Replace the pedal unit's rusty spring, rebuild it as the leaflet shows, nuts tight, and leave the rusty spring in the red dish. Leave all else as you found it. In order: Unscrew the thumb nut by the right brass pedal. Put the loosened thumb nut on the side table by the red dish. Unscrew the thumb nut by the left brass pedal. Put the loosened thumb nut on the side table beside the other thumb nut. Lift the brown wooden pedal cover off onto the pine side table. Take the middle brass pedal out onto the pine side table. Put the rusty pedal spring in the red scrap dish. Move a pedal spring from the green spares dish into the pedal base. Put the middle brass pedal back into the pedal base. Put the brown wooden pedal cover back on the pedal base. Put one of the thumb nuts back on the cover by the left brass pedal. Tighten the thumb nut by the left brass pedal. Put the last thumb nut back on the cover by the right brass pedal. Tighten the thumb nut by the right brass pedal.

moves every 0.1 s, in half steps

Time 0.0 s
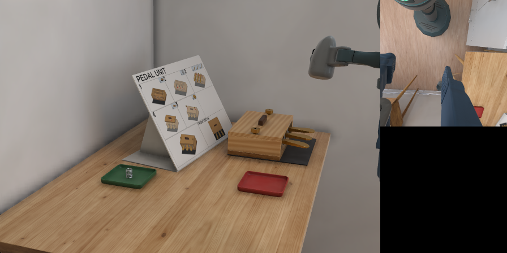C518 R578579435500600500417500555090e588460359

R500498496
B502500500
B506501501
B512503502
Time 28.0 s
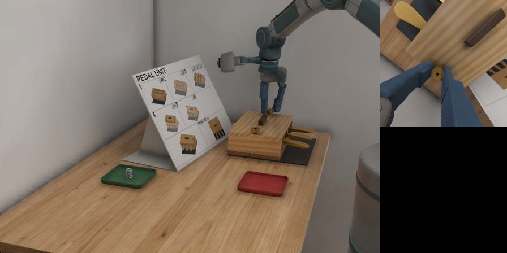C518 R567620675500600500402500479024e603513598

R505496488500414500500
R507496487500392500500
R509496489500382500500
R509496489500382498500
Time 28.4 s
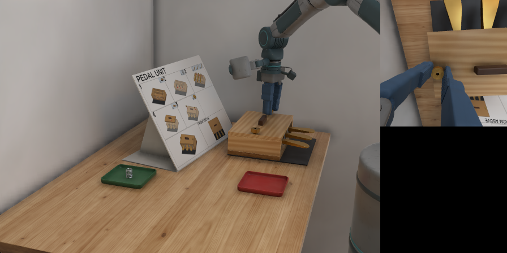C518 R569620674499600501446500416024e604511597

R511496491500382498500
R511496493500380498500
R512496495500380498500
R512496497500380498500
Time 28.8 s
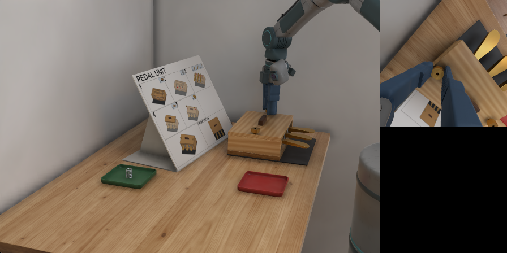C518 R572620674499600501530501405024e605509596

R510496499500380498500
R510496501500380496500
R508496503502380496500
R506496503502382498500
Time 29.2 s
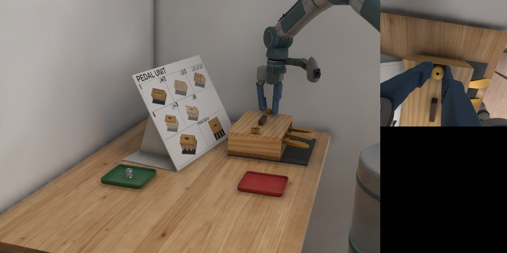C518 R573620676500600501593501463024e606510597

R504496500500402498500
R502496498500426498512
R503496494500458500500
hold
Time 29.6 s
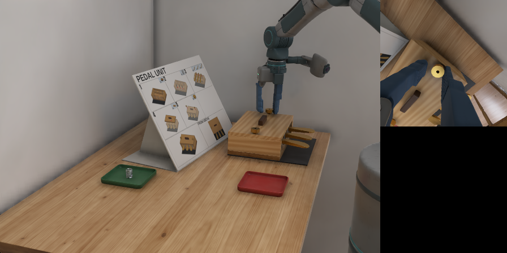C518 R574620676500600500600500508036e606511598

hold
hold
R504496498500508500500
R508492497500522500500
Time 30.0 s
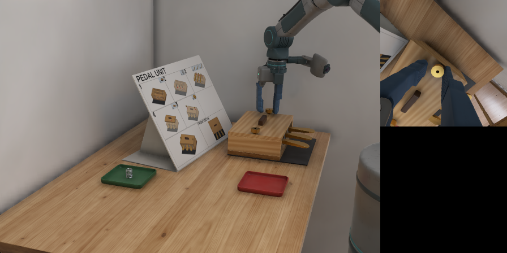C518 R574620676500600500600500504036e606511598

R507492491500560500500
R501494484500596500500
R496496480500612500500
R491498483500616500500
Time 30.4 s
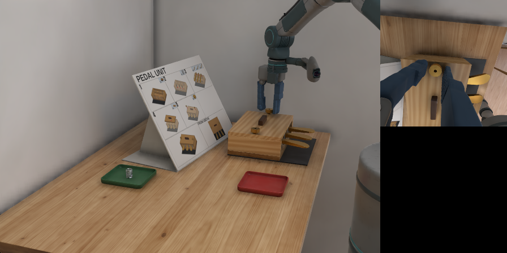C518 R574619673500600501579500439036e606509596

R489498485500616500500
R487496489500616502500
R485496493500616502500
R484496495500616502500
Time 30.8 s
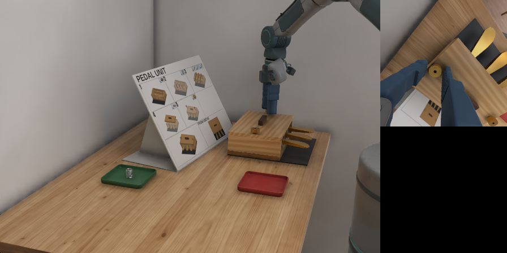C518 R571619672500600501516501401036e605508595

R484498499500616502500
R486496503500616502500
R488498505500616502500
R489498507500616502500
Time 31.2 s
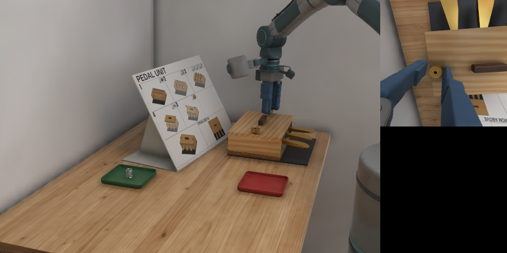C518 R568619673500600500428500431036e603511596

R491496509502616502500
R495496512502608500500
R501500508502576500500
R506502505502538500485
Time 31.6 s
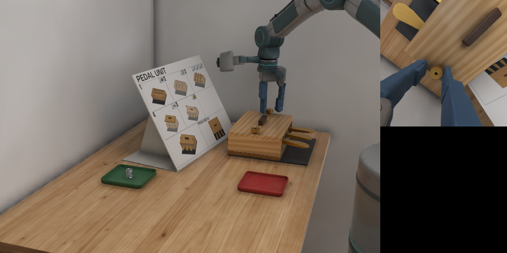C518 R567620676500600500401500490036e602514598

R506500501502514502500
hold
hold
R502496496500494498500
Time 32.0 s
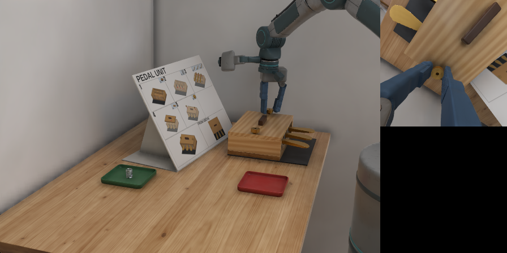C518 R567620676499600500400499493025e603513598

R503496494500472498500
R503496490500444500495
R505496488500414500500
R507496487500392500500
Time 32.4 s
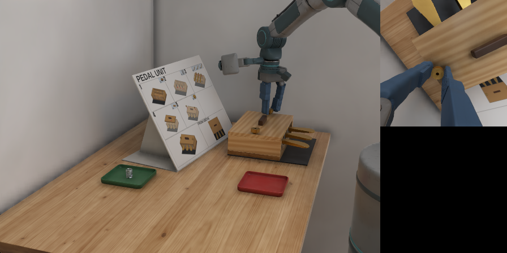C518 R568620674500600501415500447025e603512597

R509496487500382498500
R511496489500380498500
R511496491498380498500
R513496493498380498500
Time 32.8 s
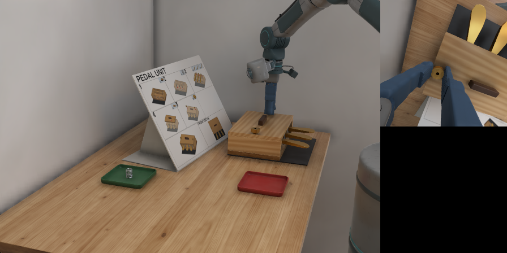C518 R570620673499600501487500401024e604510596

R512496495500382498500
R512496497500382498500
R512496499500380498500
R510496501500380498500
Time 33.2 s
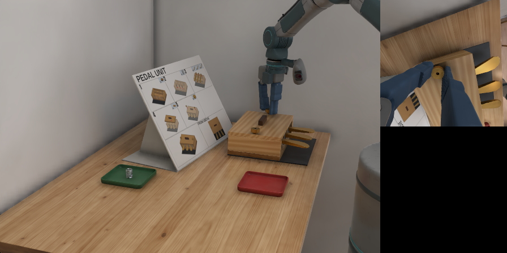C518 R573620674499600500568501427024e606510597

R510496503502380498500
R508496503502384498500
R504496502502402498500
R502496498500426498512
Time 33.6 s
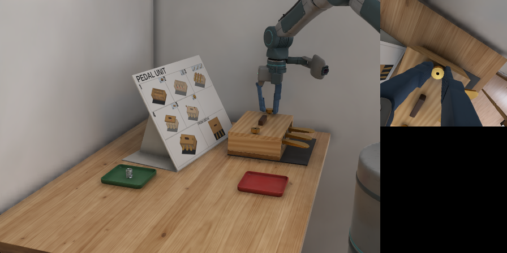C518 R573620676499600500599501489024e606511598

R502496496500458498500
hold
R502496498502498500500
R502498498500502500500
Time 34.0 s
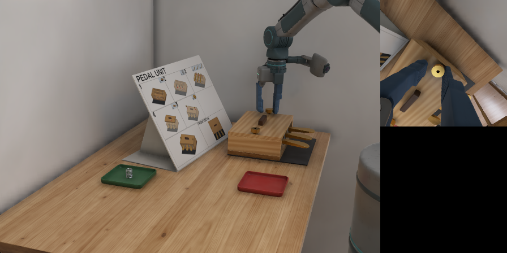C518 R574620676500600500600500508036e606511598

R506494499500508500500
R508492497500522500500
R505492488502558500500
R499494484500596500500
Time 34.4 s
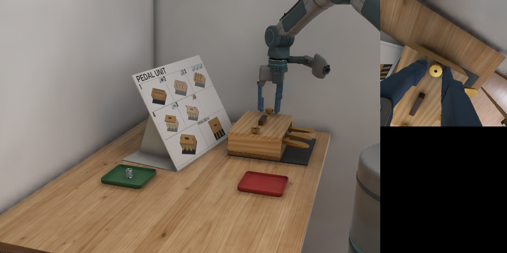C518 R575619676500600501599500487036e606510597

R496496482500614500500
R493498483500616500500
R489498485500616502500
R487496489500616502500
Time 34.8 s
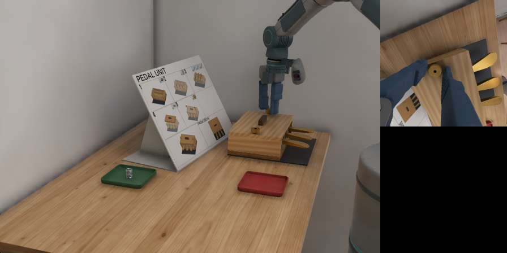C518 R573619672500600501547501412036e605508596

R485496491500616502500
R484496495500616502500
R484496499500616502500
R486496503500616502500
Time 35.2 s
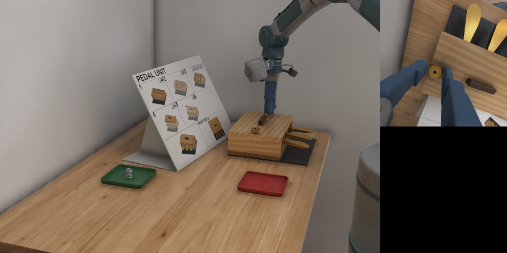C518 R569619672500600501464501407036e604509595

R486498505500616502500
R487498507500616502500
R491498509502616500500
R495496512502608500500
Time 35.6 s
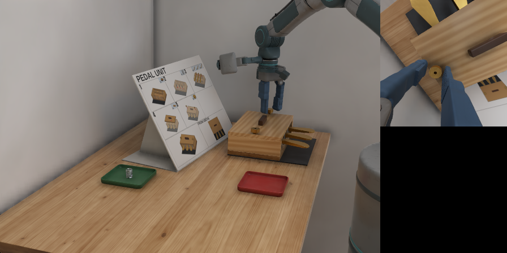C518 R567619674501600500410501457036e602512597

R501500508502576502500
R508502505502538502500
R508500501502514500500
hold
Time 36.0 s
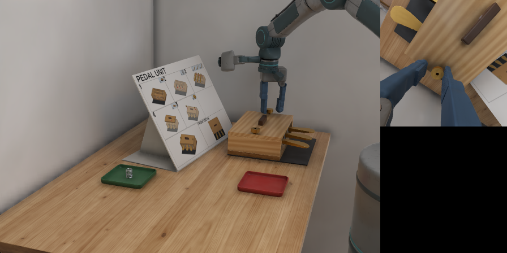C518 R567620676500600500400500493036e603514598

hold
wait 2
R502496496500498500485
hold
hold
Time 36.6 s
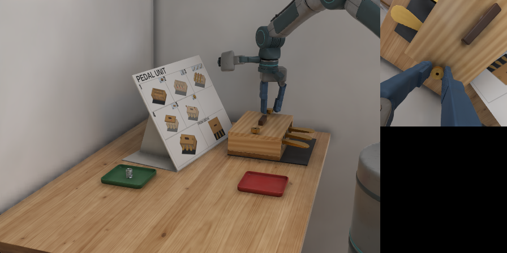C518 R567620676500600500400500492025e603513597

hold
R500496496500486500500
R503496494500460500496
R505496490500430500500
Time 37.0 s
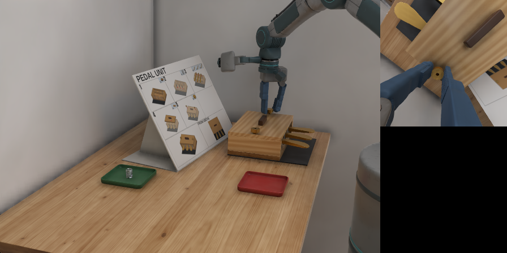C518 R568620675500600500402500480024e603513597

R505496488500402500500
R507496489500386500500
R509496489500380498500
R511496491500380498500
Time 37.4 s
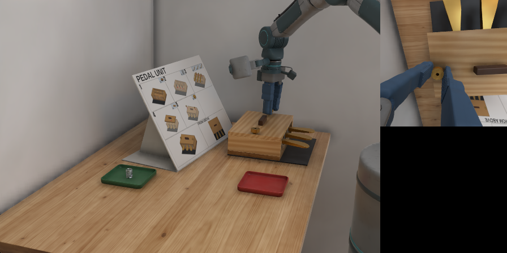C518 R569620674499600501446500416024e604510596

R511496491500380498500
R511496493500380498500
R510496495500380498500
R510496497500380498500
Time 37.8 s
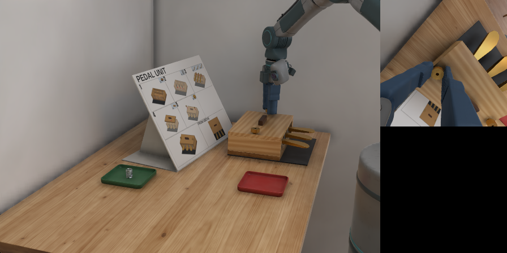C518 R572620674499600501531501405024e605509596

R510496499500380498500
R508496499500380498500
R506496501500380498500
R504496500500392498500
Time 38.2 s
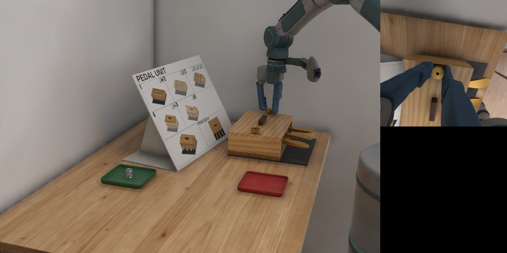C518 R573620676500600500593501463025e606510597

R504496500500412498500
R502496496500442500511
R503498492500474500500
hold
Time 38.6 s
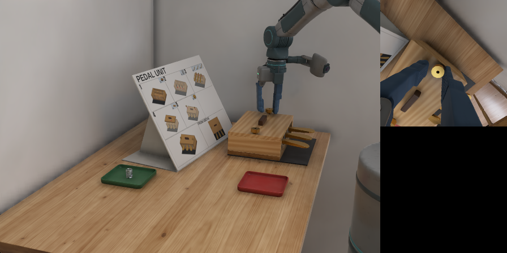C518 R574620676500600500600500507035e606511598

hold
R502496500502504500500
R506492499502512500500
R509490493500540500500
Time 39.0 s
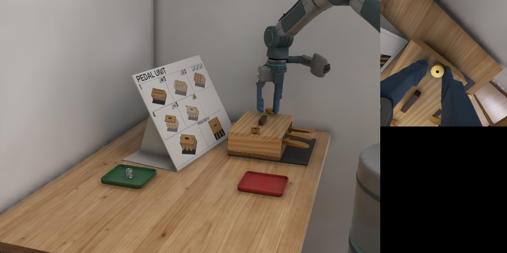C518 R574619676500600501600500504035e606511598

R505494484500578500500
R498498482500606500500
R492498481500616500500
R489496485500616502500
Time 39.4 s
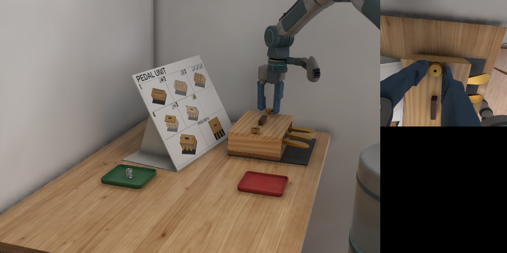C518 R574619673500600501579500439035e606508596

R489496487500616502500
R487496491498616502500
R485498493498616502500
R484498497500616502500
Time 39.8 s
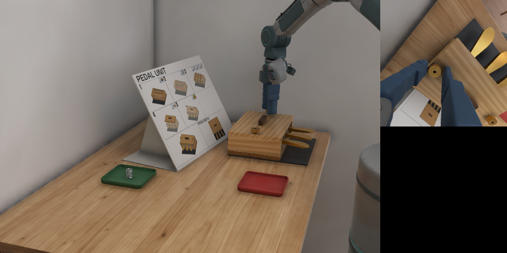C518 R571619672500600500516500401035e604508596

R486496501502616500500
R486496503500616500500
R487496507500616502500
R489498509502616502500
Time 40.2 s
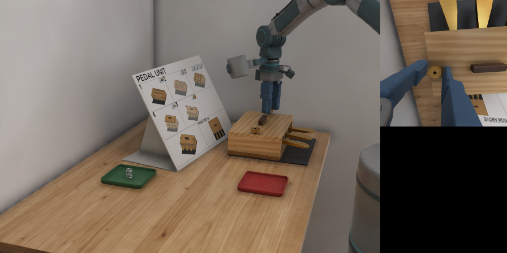C518 R568619673501600500428500431035e603511596

R493496511502616502500
R497498510502594502500
R505502506502556500500
R508502501502524500486
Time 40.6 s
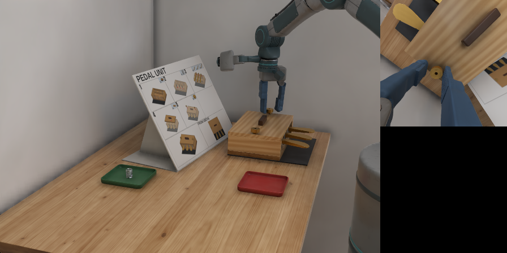C518 R567619675500600500401500490035e602513598

R504498498
hold
hold
hold
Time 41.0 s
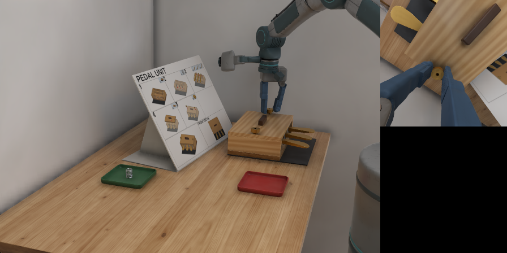C518 R567620676500600501400500493025e603513597

hold
R502496496500486500496
R503496494500460500500
R505496490500428498500
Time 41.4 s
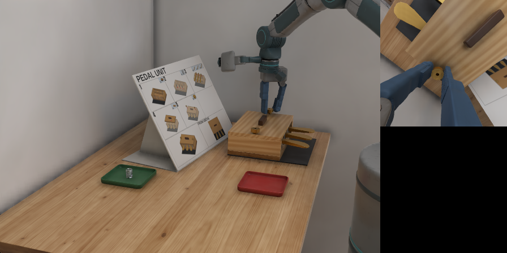C518 R568620675500600500402500480024e603513597

R505496488500400498500
R507496489500386500500
R509496489500382500500
R511496491500380498500
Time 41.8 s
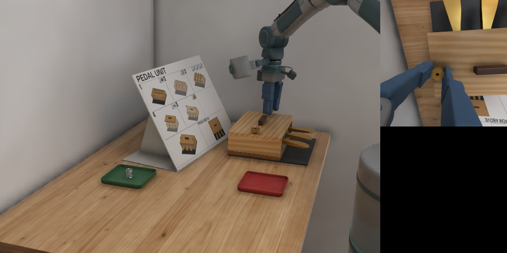C518 R569620674499600501445500416024e604510596

R511496491500380498500
R511496493500380498500
R510496495500380498500
R510496497500380496500
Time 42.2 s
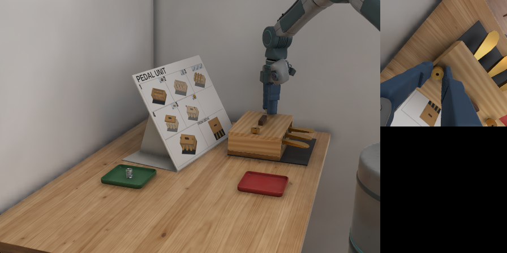C518 R572620674499600501530501405024e605509596

R510496497500380496500
R508496499500380498500
R506496501500380498500
R506496501500392498500
